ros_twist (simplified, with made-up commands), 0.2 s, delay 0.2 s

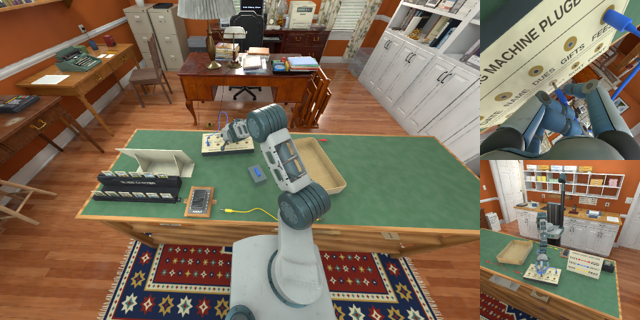R 778 262 81, 73 26 -63, 59 22 77, 0, tips 0 21 130, 22 0 158, 0 -19 96, -22 0 158. Base. Head 1 51. Camera 16 165 752, 63 2 -77, 2 -100 0

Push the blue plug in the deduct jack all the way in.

twist: {linear: {x: 0.022, y: 0.005, z: 0.026}, angular: {x: 0.00, y: 0.06, z: 0.00}}
gripper: {position: 0.000}
thumb: {thumb_x: 0.000, thumb_y: 0.000, thumb_z: 0.000}
index: {index_x: 0.000, index_y: 0.000, index_z: 0.000}
middle: {middle_x: 0.000, middle_y: 0.000, middle_z: 0.000}
ring: {ring_x: 0.000, ring_y: 0.000, ring_z: 0.000}
cmd_vel: {linear: {x: 0.000, y: 0.000}, angular: {z: 0.00}}
head: {pan: 0.00, tilt: 0.00}
